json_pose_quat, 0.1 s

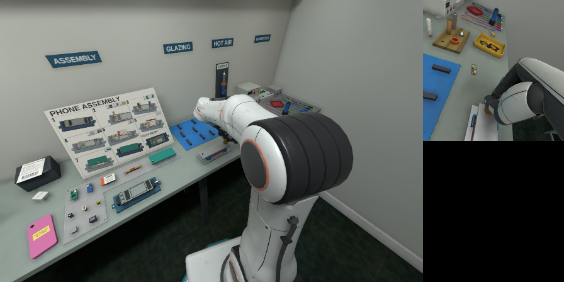R 592 -126 54, 20 1 -98, 7 -100 1, 0, tips 34 73 168, 23 80 177, 9 64 89, -14 61 80, -31 59 72. Camera 23 131 581, 73 -22 -65, -29 -96 0
{"arm": {"position": [0.592, -0.126, 0.054], "rotation": [0.001, -0.994, -0.037, -0.101], "gripper": 0.000, "thumb": [0.034, 0.073, 0.168], "index": [0.023, 0.080, 0.177], "middle": [0.009, 0.064, 0.089], "ring": [-0.014, 0.061, 0.080], "little": [-0.031, 0.059, 0.072]}}

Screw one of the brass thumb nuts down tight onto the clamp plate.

{"arm": {"position": [0.590, -0.124, 0.064], "rotation": [0.003, -0.994, -0.038, -0.099], "gripper": 0.001, "thumb": [0.021, 0.044, 0.176], "index": [0.022, 0.089, 0.177], "middle": [0.009, 0.062, 0.102], "ring": [-0.014, 0.058, 0.087], "little": [-0.030, 0.058, 0.079]}}
